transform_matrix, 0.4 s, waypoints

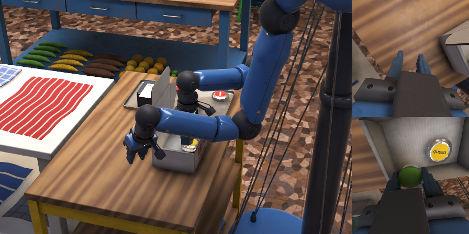R 367 154 109, 0 0 -100, 0 -100 0, 49. L 485 355 138, 32 -27 -91, -64 -77 0, 32. Base. Camera -80 1681 1184, 26 -81 -53, -95 -30 -1
right matrix: 1.000 0.003 0.000 0.367 0.003 -1.000 -0.004 0.154 0.000 0.004 -1.000 0.109; gripper: 0.049
left matrix: 0.694 -0.643 0.325 0.485 -0.582 -0.766 -0.272 0.355 0.424 0.000 -0.906 0.138; gripper: 0.032
base: 0.000 0.000 0.000

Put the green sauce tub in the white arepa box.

right matrix: 1.000 0.003 0.001 0.368 0.003 -1.000 -0.004 0.153 0.001 0.004 -1.000 0.048; gripper: 0.047
left matrix: 0.694 -0.643 0.325 0.485 -0.582 -0.766 -0.272 0.355 0.423 0.000 -0.906 0.138
